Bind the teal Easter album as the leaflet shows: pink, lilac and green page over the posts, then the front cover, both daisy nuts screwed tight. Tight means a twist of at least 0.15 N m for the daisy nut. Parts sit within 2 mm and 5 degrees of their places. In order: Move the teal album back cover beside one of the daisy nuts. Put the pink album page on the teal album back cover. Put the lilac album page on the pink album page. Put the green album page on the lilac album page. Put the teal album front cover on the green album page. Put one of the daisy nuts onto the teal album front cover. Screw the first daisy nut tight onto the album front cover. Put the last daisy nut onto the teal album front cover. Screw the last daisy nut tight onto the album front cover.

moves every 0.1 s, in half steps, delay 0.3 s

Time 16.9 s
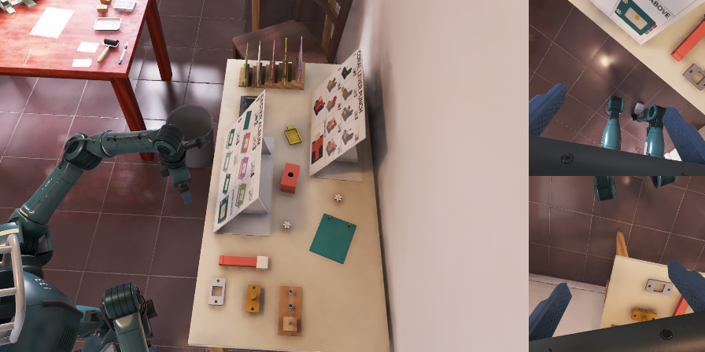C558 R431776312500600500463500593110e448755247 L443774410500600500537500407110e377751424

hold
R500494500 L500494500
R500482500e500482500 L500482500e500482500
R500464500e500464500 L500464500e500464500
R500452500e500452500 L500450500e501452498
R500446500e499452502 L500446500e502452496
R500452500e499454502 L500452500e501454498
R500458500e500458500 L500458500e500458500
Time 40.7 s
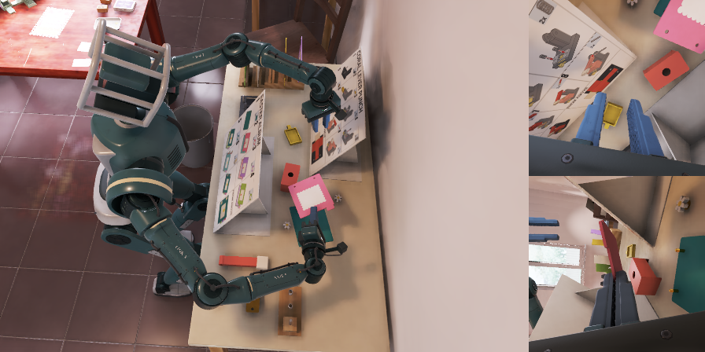C558 R544810407511516598532593481001e468784336 L548779468510599502409510459026e482736511

R503532484496508518500
R502514496
hold
R500500500498500500500
hold
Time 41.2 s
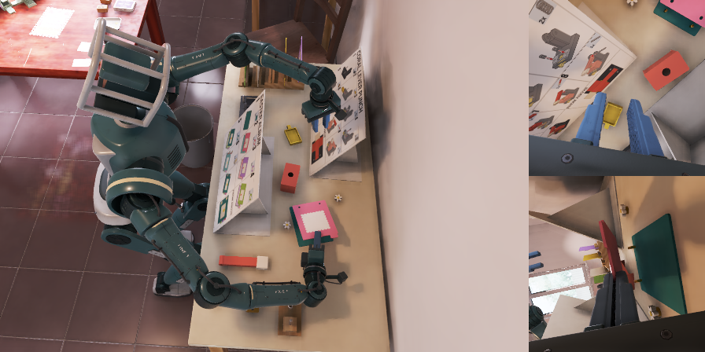C558 R547823394516522596505597477001e468786337 L548779468510599501409510459026e482736511

hold
R497504508
R493510513
R490514517498500500500
R493512515
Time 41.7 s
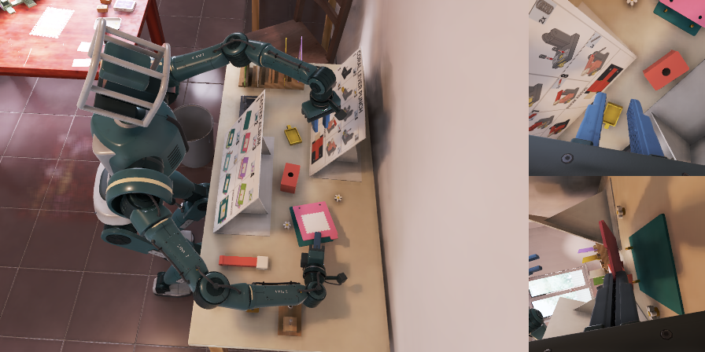C558 R547824394516523596504597476001e468786337 L548779468510599501409510459026e482736511

R495510510
R498510504
R500510500
R500510498
R500510500
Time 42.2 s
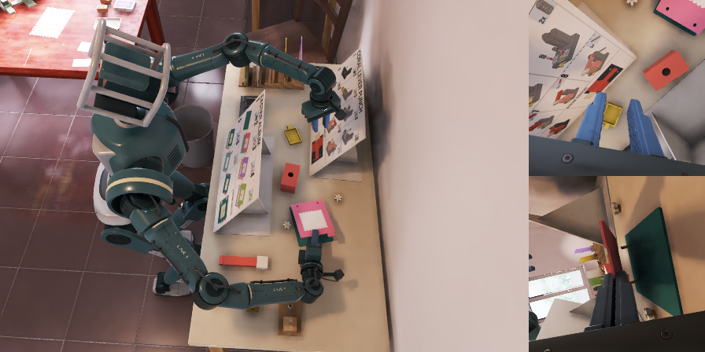C558 R546827398516524596505597475001e467787337 L548779468510599501409510459026e482736511

R500510500
R500508500
R500506500
hold
hold
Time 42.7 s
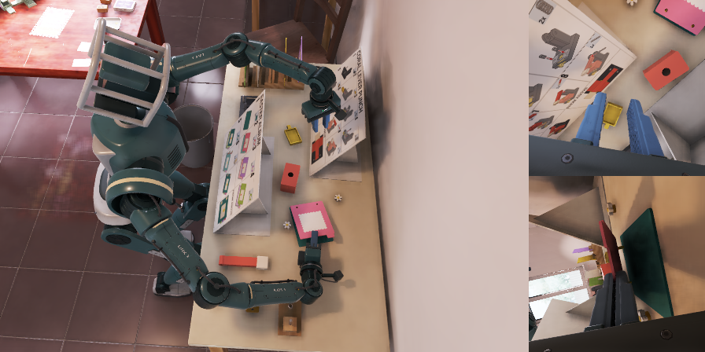C558 R546830398516524596505597475001e468788338 L548779468510599501409510459026e482736511

hold
R500500498500500500514 L497502530504504502500
R500500498500500500535 L494506562506508505500
R500500496 L492510594510512505500
R503500494500500500540 L490510608511516507500e486500565
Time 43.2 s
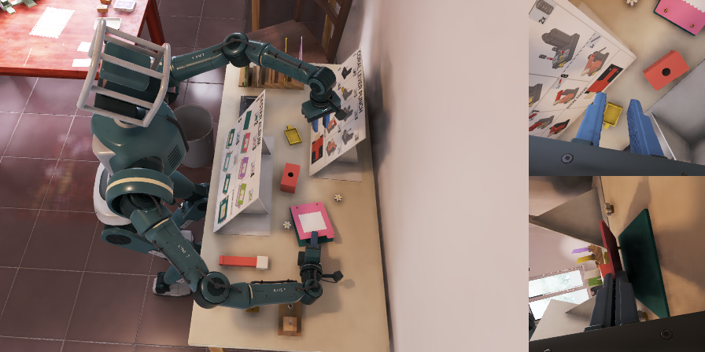C558 R546830398516524596505597475001e468789338 L548779468510599502409510459026e482736511

R503500492 L490510616511518507500e482498567
R503500490 L490512616511516507500e478502566
R504500478 L487514617511514507500e478504564
R507498468 L489514618511514507500e479506558
R507496463 L490512616509514507500e477506554
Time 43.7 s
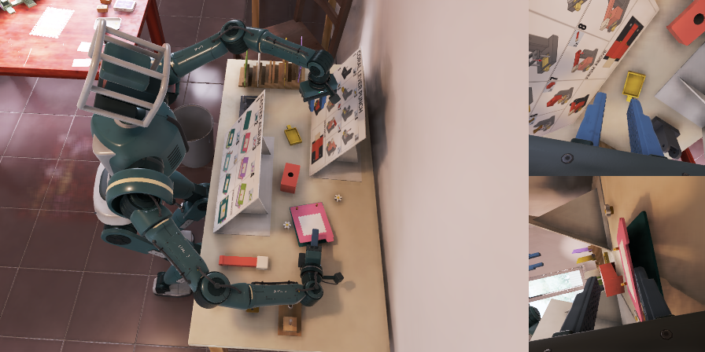C558 R546830396516524596505597475049e468789338 L546782497506599511404508473026e479737530

R507492463 L490512616509514507500e475508550
R507476466 L490512616509514507500e474508546
R506460474 L490510616510512505500
R503468486 L489508618510512505500
L489508618509512507500
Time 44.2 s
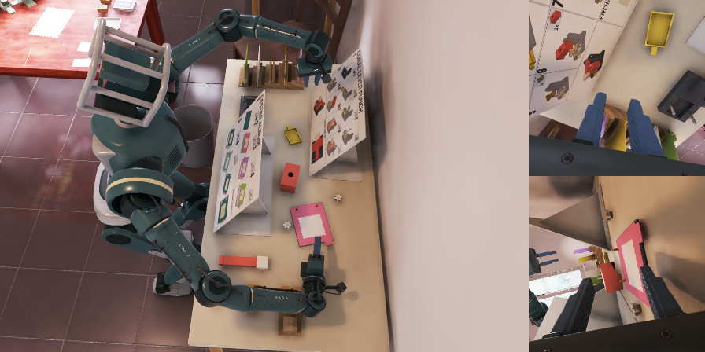C558 R547829388516524596504597475053e469788339 L545785525502598518401505485026e474738542

R500500500 L490510616507512507500
L490510616508512505500e486506525
L490508616510512505500
L490508612510512505500
L491514596508510505500
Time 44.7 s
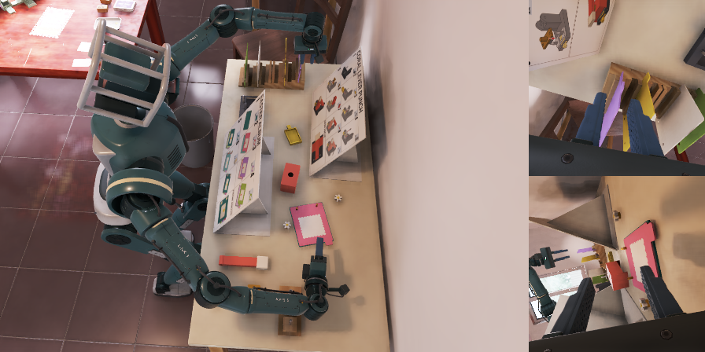C558 R548824385516524596504597475053e468786337 L543788556499597525400500497026e469741552

L494516572508508503500
L496510540506506503500
hold
hold
hold
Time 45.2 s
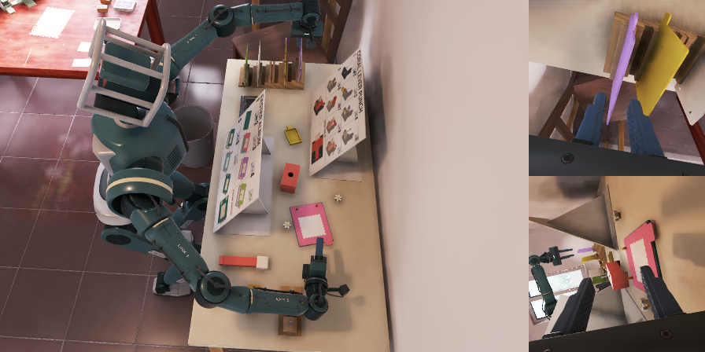C558 R548824385516524596505597475053e468786338 L541791580498595532400496506026e467745555

L501522510
L502546520498500498488
L500556524
L498546518
L499526508
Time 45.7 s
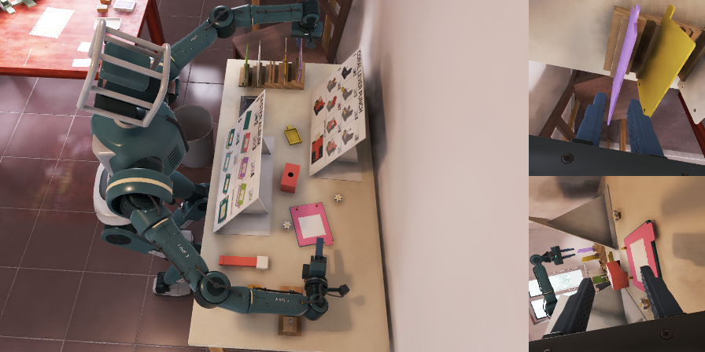C558 R548824385516524596505597475053e468786338 L541794582498595533400496507026e467746556

hold
hold
L500500498500500500485
hold
L500500500
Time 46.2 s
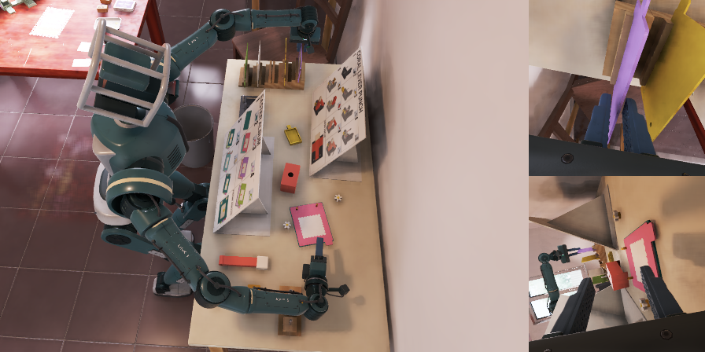C558 R548824385516524596505597475053e468786338 L541802585499595532400497507014e467750558

hold
hold
hold
R497490510501496492473 L500476498e500482496
R494480524500492482500 L501454492
R488474541501490472500 L497442462
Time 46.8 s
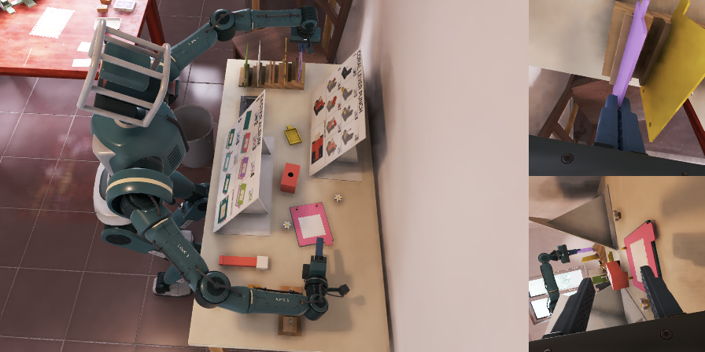C558 R548824385516524596505597475053e468786338 L541802585499595532400496506002e467750557

R485474553503488468500 L495452427
R482476563503486466500 L491460403498498502500
R480478566501486464500 L489472395494498503500e497474492
R480478568501486464500 L488482392492498503500e503478488
R478478568501486464500e506498505 L488488390492496503500e507484485
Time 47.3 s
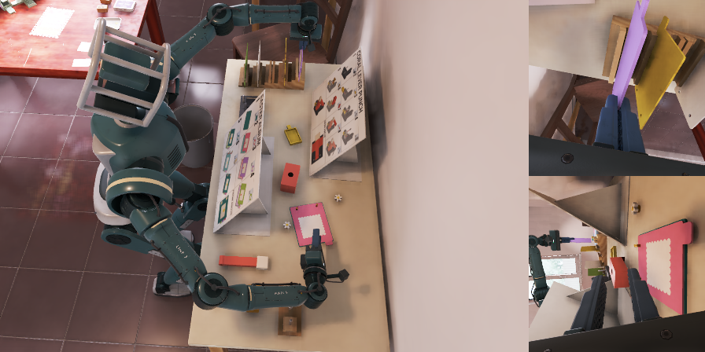C558 R545818396512520597530593477026e467785336 L540790572499595532400497506002e465743557

R480476570503486466500 L488494388490496505500e512490481
R479474572503486466500 L488500386488496505500e516494479
R477474572503486464500 L488508386485496507500e518500478
R477472574501486464500 L488514388483494507500e520502476
R477474574501486466500 L488522388479492508500e520508476
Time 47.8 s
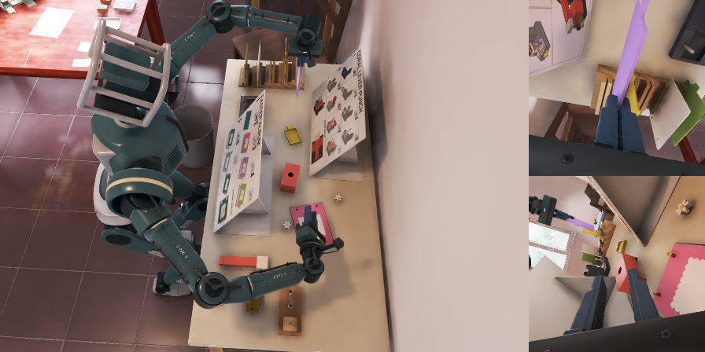C558 R540812415505517598560578484026e468786337 L536787543495597524400494504002e467739553

R479472576503486464500 L488524388477492508500e522514476
R479470574503486464500 L488528388475492510500e524518474
R477472576501486464500 L488530388475490512500e527524472
R477472576501486466500 L488528388473488514500e527524470
R477474574503486466500 L490526393473488514500e525526470
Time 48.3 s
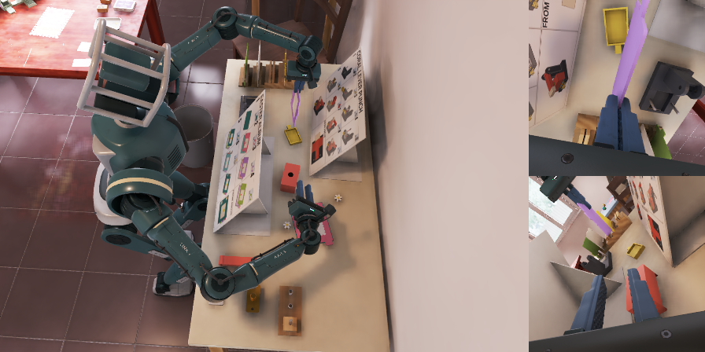C558 R536806433498515599582557493026e472787341 L532792517487599508401487500002e472741548

R482478563503488470500 L493520405475490512500e523524472
R486484549502490478500 L495514425479492510500e516518477
R492490527501494488500 L496506457e509514489
Le502508498
hold
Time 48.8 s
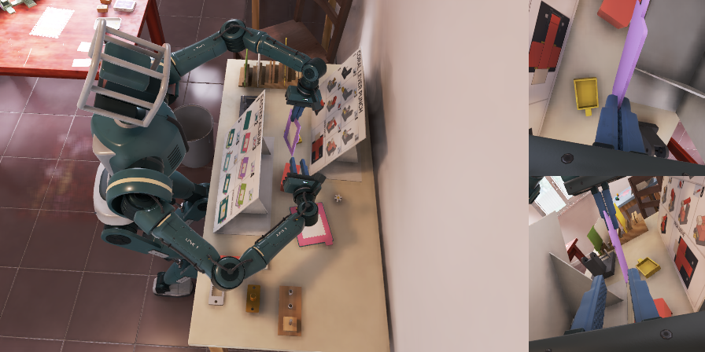C558 R531799451491516598595531504026e478787349 L529798490476596484403475494002e478747540

R500500500
R500500504
R502504520500502500500
R503508536500502498493
R502510544
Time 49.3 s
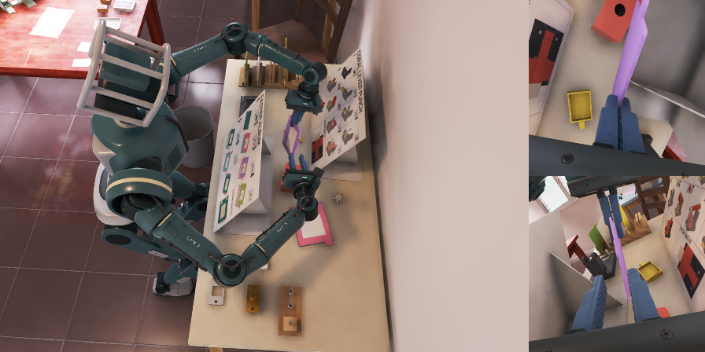C558 R530798454489516598596527506026e479787351 L528799486475595481404473494002e479748538

R498508546500500500488
R497506538
R497504530
R499504516
hold
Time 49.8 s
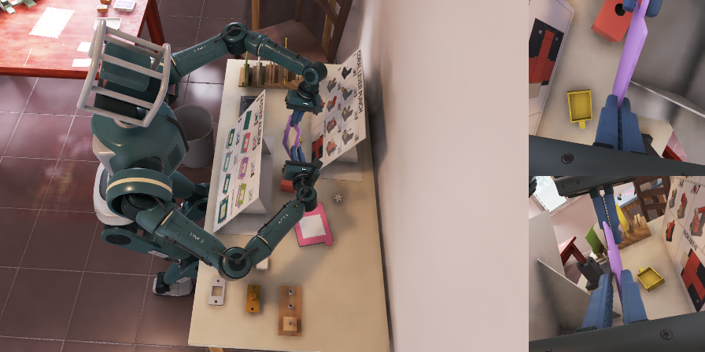C558 R530800464490516598596527505011e483789358 L528799486475595481404473494002e479748538

hold
R500500500500500500489
hold
hold
hold
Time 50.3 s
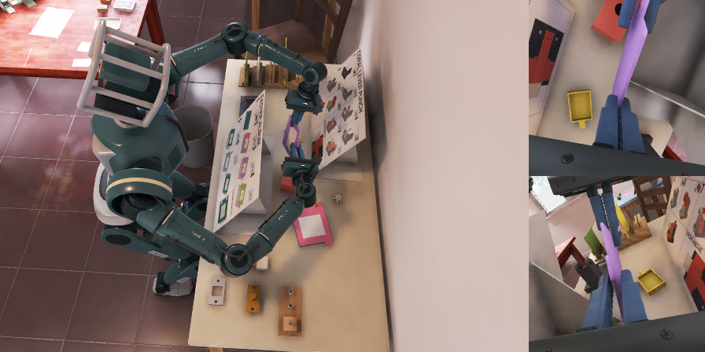C558 R530801466490516598596527505011e483789359 L528799486475595481404473494002e479748538

hold
hold
L500500500500500500524
hold
hold
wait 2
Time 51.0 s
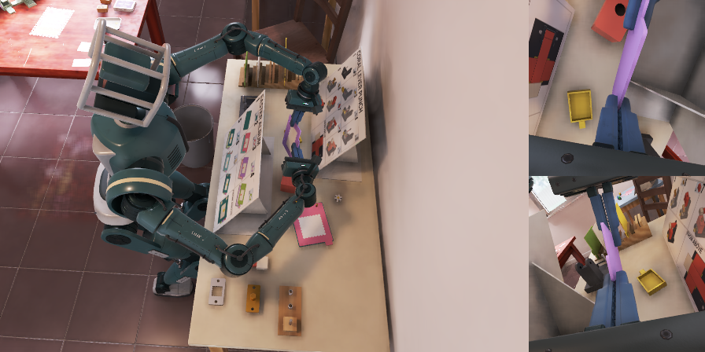C558 R530801467490516598596527505001e483789359 L528799486475595481404473494002e479748538

hold
R501498492500502504500 L504490500500498500500
R502498480501506512500 L512468501502496496500
R505494464500508522500 L523456492507490491500
R511488449499512530500 L534458475512482483500
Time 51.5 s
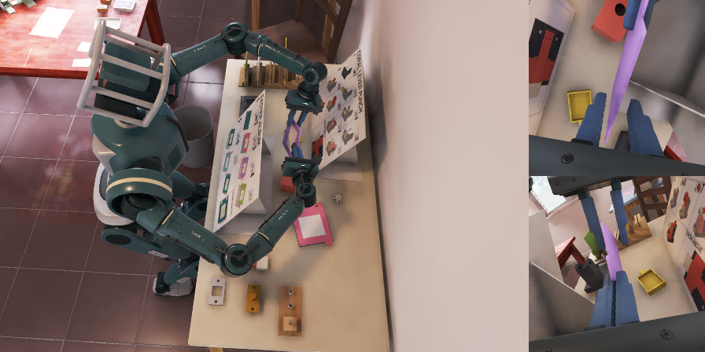C558 R530801466491516598596528505001e483789359 L529798486475595481404473494026e479748538

R514484437499512534500 L544466462516478479500e508464455
R516486431501512536500 L546466456518476478500e509462445
R518490429501514536500 L548466452518474478500e510466435
R519494425499514536500 L548462452516474477500
R521500422499512536500 L546462454516478479500
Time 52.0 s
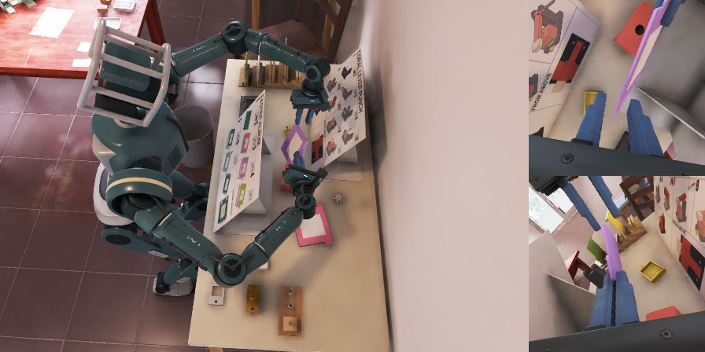C558 R532798454496514599587549496001e479787351 L536789481489599487403486479026e480742532

R521506418501512536500 L540466459514482481500
R524514414501512536500e475486468 L529478472509488487500
R524520410499514536500 L513490487
R524528410499512536500
R524540408499512536500
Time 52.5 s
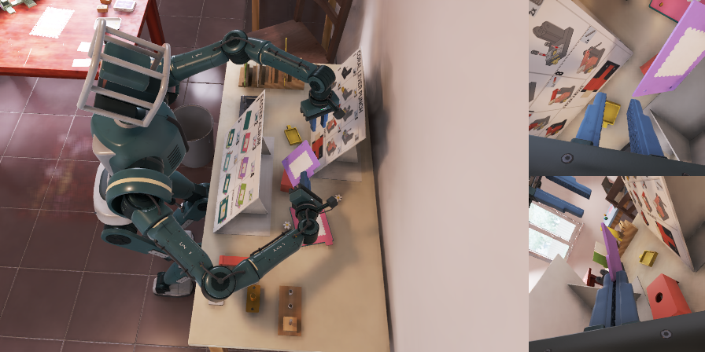C558 R537798434504513599565575488001e473784341 L548780469509600501409508460026e482735513

R526548408499512536500
R524556412499512536500
R522564418497514536500
R521572426495514536500
R517570441495512532500
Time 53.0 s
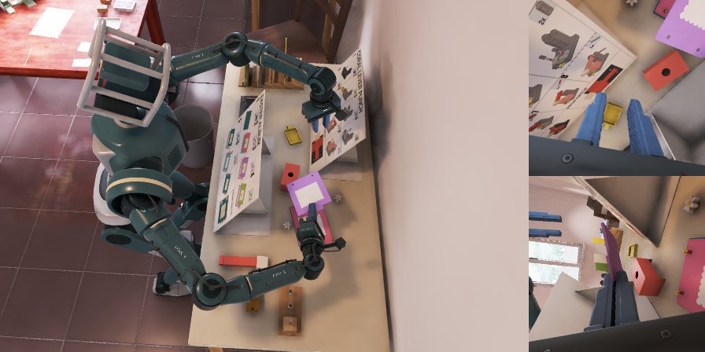C558 R543808409510516598536592482001e467782335 L548779468510599501409510459026e482735511

R511560465496510526500
R505538484496506518500
R501518494
R500504500498502502500
hold
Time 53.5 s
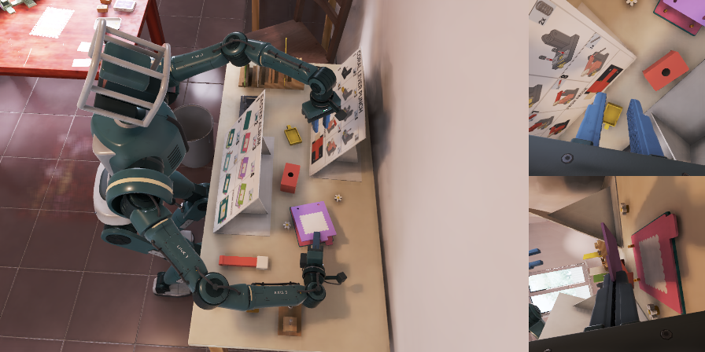C558 R546825393515522596505597477001e468786337 L548779468510599501409510459026e482735511

hold
hold
R499504508
R498506518
R498508524500498500500
R500508522
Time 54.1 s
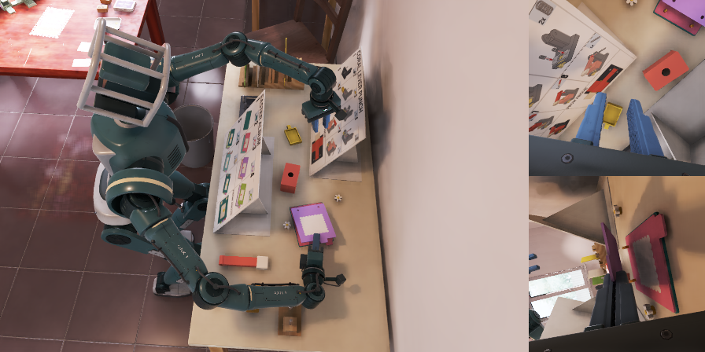C558 R546825394516523596504597476001e467786337 L548779468510599501409510459026e482735511

R501508514
R500508504
R500508500
R500510500e504498502
R500512500
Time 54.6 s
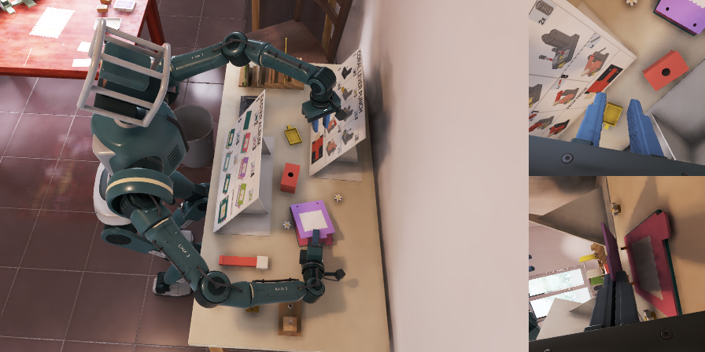C558 R546827398515524596505597475001e468788338 L548779468510599501409510459026e482735511

R500512500
R500510500
hold
hold
hold
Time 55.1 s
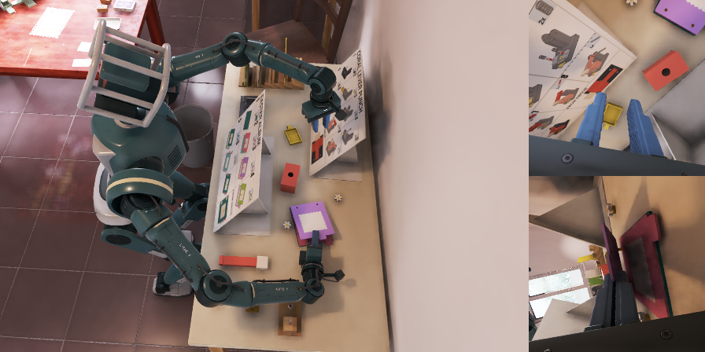C558 R546830398515523596505597476001e469788339 L548779468510599501409510459026e482735510

R500500500500500500513 L488504527502502500500
R500500498500500500533 L473506554504506500500
R500498496 L459508581506510501500e473480594
R501498494500500500539 L450510592508512503500
R501500492 L447510600510512503500
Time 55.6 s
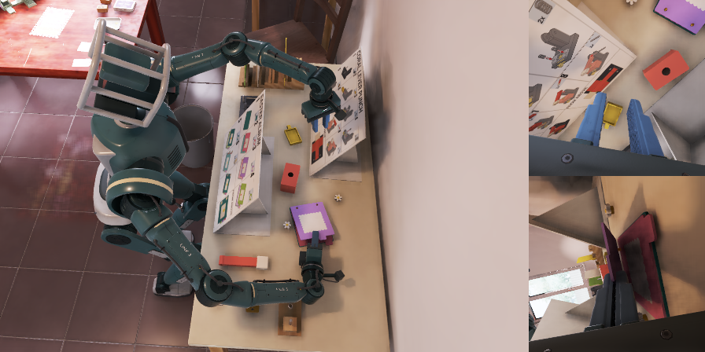C558 R546831398515523596505597476002e469788339 L547780470510599502409510459026e482735513

R503502490 L447512600510514503500
R506500478 L447510600508512503500e452498586
R507498468 L445510599508512505500e446498582
R507496463 L447512600510512505500e445504575
R509492463 L447514600510512505500e443510571
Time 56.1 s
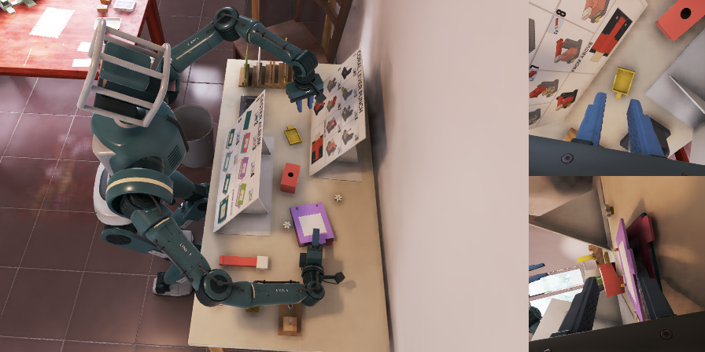C558 R547831396515523596504597476050e470788340 L534783496510599509405512471026e471732543

R509476467 L445514599508510505500e437516571
R506460474 L443512599508510505500e434518566
R501468484 L443514597508510505500e434522560
L443516597508510505500e433528556
R500500500 L445518597508510505500e429530552
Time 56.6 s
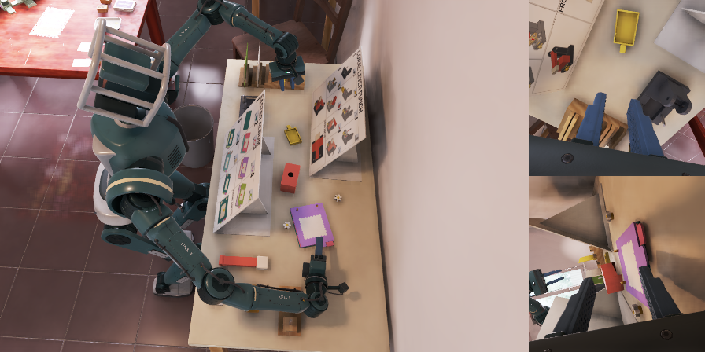C558 R548828388515523596504597476050e471787340 L522786520508599514402511481026e458734559

L443518597508510505500
L443520595507510507500
L441522595509508507500
L441524595509508507500
L441524593509510507500
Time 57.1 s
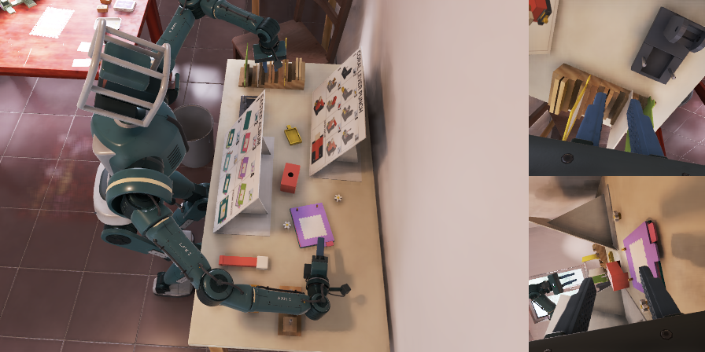C558 R549824386515523596504597476050e470785339 L508790546507598520401509491026e440741575

L441530593509510509500
L444534591509510509500
L453536576509510511500
L467532555509510511500
L483520529
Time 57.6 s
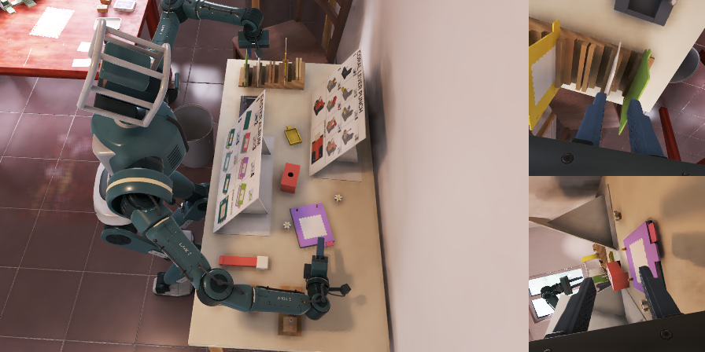C558 R549824386515523596505597476050e470785339 L493796571503596527400503500026e422754583

L495508510
hold
L500500500
L500504502
L499526508500500502500
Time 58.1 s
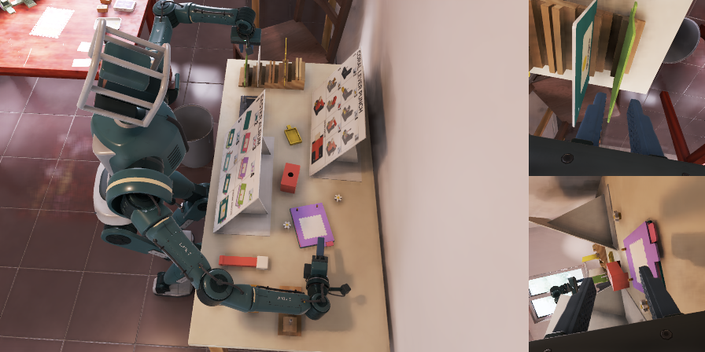C558 R549824386515523596504597476050e470785339 L486803584499595532400497507026e414760584

L501550514500500504488
L500560518
L499552516
L497530512
L500510504500500500500
hold
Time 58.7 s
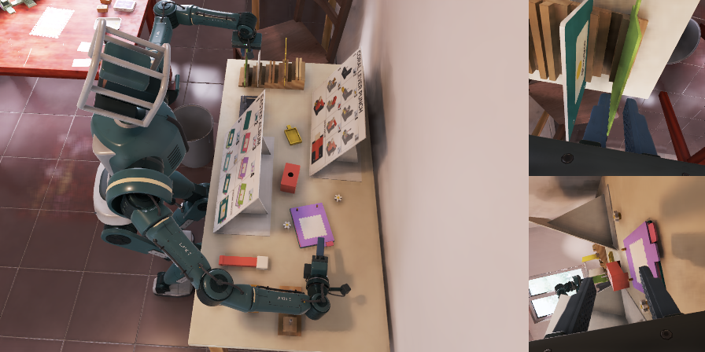C558 R549824386515524596504597476050e470785339 L486812587497595532400495507014e414762584

L500500498500500500486
L500500500
hold
hold
hold
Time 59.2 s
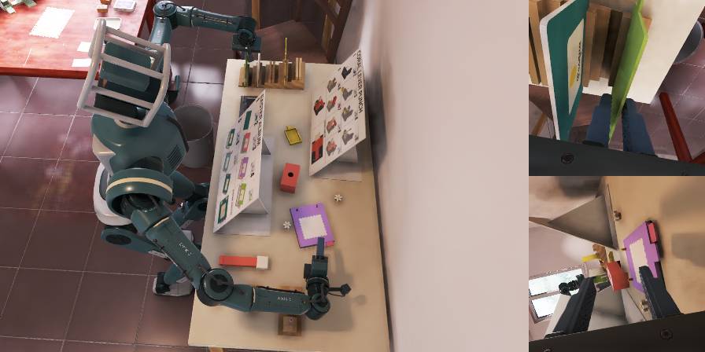C558 R549824386515523596504597476050e470785339 L486815588497595532400494507010e413762584

hold
R497490510501496490476 L500474498500498500500
R494480524502492482500 L499450494496496498500
R488474539500490474500 L496436474489490493500
R483474553501488468500 L492436453481482486500
R480476560501486464500 L494434431475478484500
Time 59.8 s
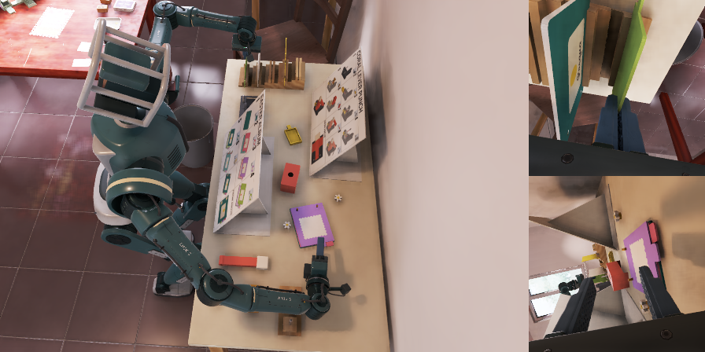C558 R548823387514523596509597476046e470785339 L486812588497595532400495506002e413762584

R480478564503486464500 L498434415471478483500
R480478566503486464500 L509436404471478485500
R478478568503486464500 L519440399471478487500
R478476570501486466500 L533446397471480491500e535460495
R477474572501486466500 L545456398471482491500e543450492
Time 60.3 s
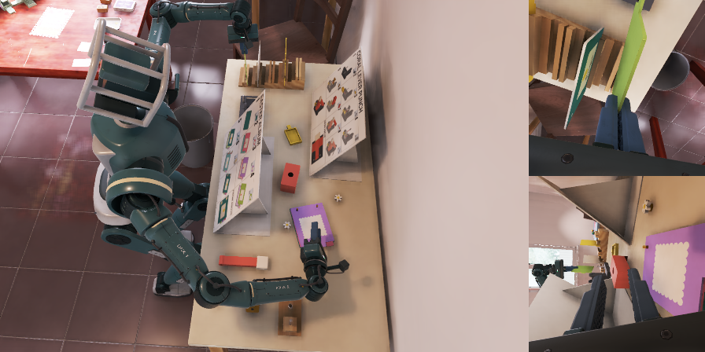C558 R545817400510519598537591479026e468785337 L484796574504599515401506491002e411762584

R479472572503486464500 L559466403474486494500e555446487
R477474572503488464500 L569482408476490498500
R477474574503488464500 L578496411480496502500
R477472574501486466500e518500520 L580506413484498505500
R477470574501486464500e522496522 L582516415487502509500
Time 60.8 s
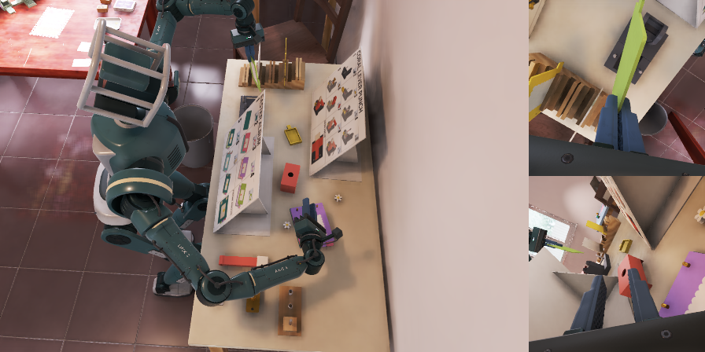C558 R539810421502516599569572487026e470787340 L495783546512599490404508472002e425749581

R477472576503486464500e522496524 L578522417489506511500
R475472576503486466500e524498528 L572530416493510513500
R477472574501486466500 L566534414495512516500
R480478564501488470500 L556536409497516516500
R486484549502492478500 L549538404498518518500e594502418
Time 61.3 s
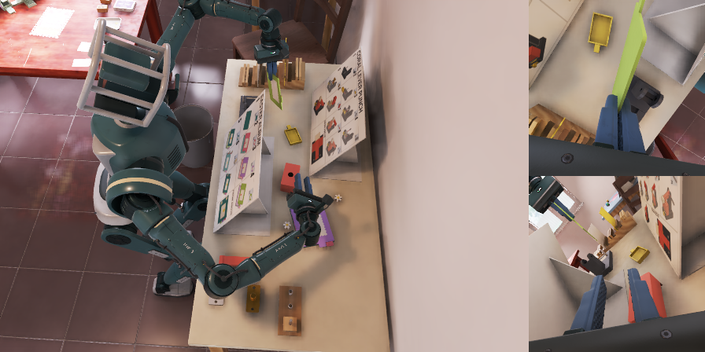C558 R534803441495515599589546498026e476786346 L514786523503597478404497473002e449740569

R492490527501496488500 L539538401500518518500e588504410
L531538400502518518500e581512405
L522532412503516516500e564518413
L514524431503514512500e547518428
L508514461501508506500e526512458
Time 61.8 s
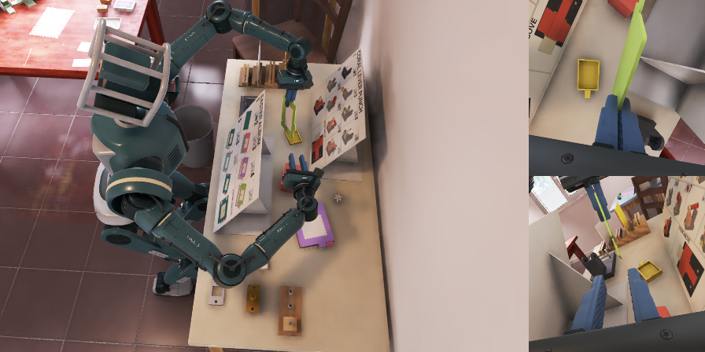C558 R530798454490516598596528505026e479786350 L525794501485596477403482485002e468740552

Le509504485
L500500500
hold
R500500502
R502504518502500498500
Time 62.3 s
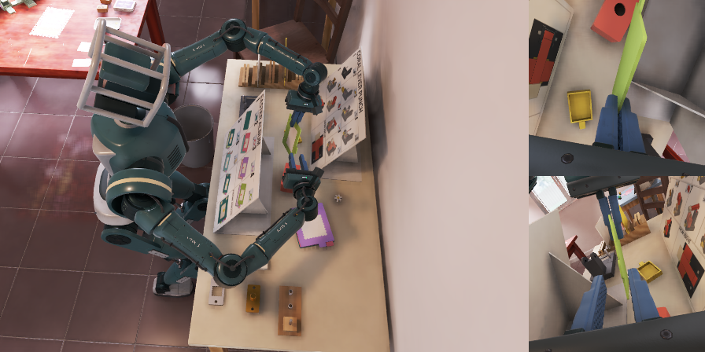C558 R530798454490516598596528505026e479786351 L528799486474595482404473495002e479743537

R503508536502500498493
R500510546
R498508546500500500485
R497508538
R495506530
